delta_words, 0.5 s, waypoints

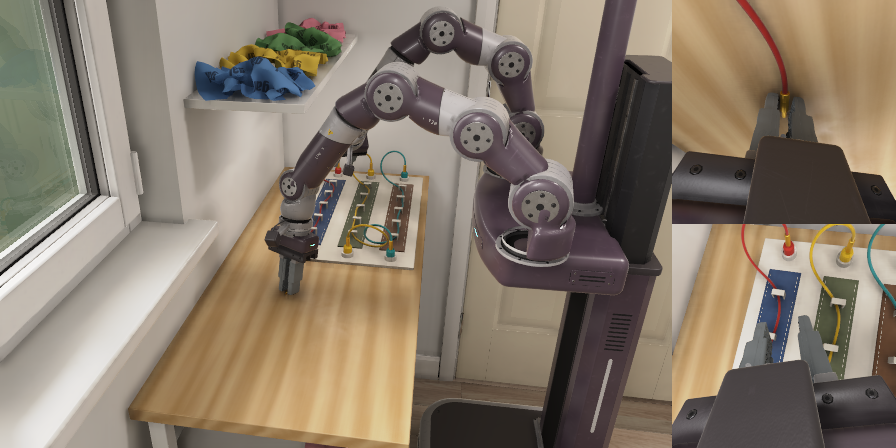R 19 586 1521, -12 71 70, 98 -1 18, 30. L -98 698 1076, -11 98 -15, 79 0 -61, 14. Base. Camera 713, 0 46 89, 100 0 0

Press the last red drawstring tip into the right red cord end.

R right 0 L right 7 up 3 away 9 tipnear 27 tipleft 21 B500500500
